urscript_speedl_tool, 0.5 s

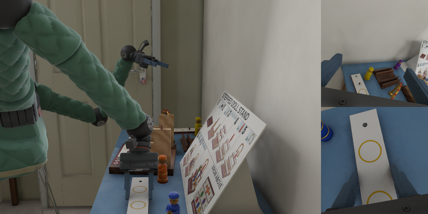R -65 445 817, 1 83 -56, -100 0 -2, 54. L -1 144 1602, 82 26 -51, -48 -15 -86, 110. Camera 468, 0 22 98, 100 1 0

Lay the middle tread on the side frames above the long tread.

speedl(in_tool([0.021, 0.001, -0.034, 0.00, 0.00, 0.00]), a=5) # right
rq_move(152) # right
speedl(in_tool([0.000, 0.000, -0.001, 0.00, 0.00, 0.00]), a=5) # left
rq_move(0) # left
